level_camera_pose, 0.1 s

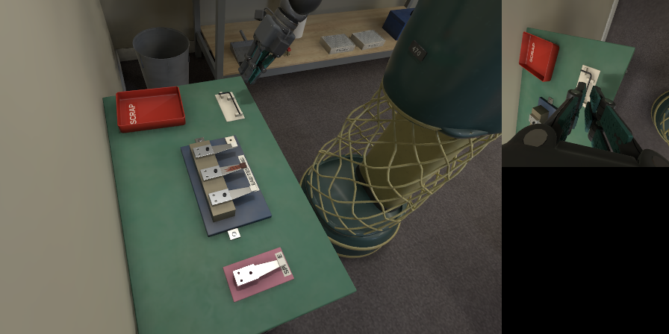R 49 501 668, -47 87 -17, 81 49 32, 11. Camera 605, 9 81 57, 99 -11 0
R512625417453587483581549532011

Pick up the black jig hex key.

R511628416453587482581550531011
